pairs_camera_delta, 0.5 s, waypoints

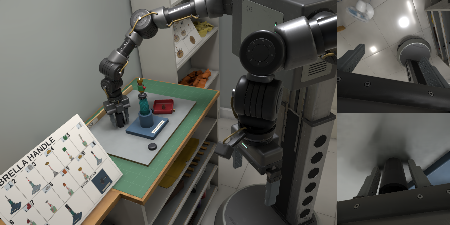R -230 43 1532, 10 82 56, 88 -34 34, 56. L 180 144 688, 10 82 56, -37 -49 79, 110. Base. Camera 902, -10 -82 -56

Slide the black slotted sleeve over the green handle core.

R: position x=+0 y=-1 z=-1 rotation rx=+0.0 ry=+0.0 rz=+0.1 grip=-26 | L: position x=+0 y=+1 z=+0 | base forward=+0 left=+0 turn_left=+0.0
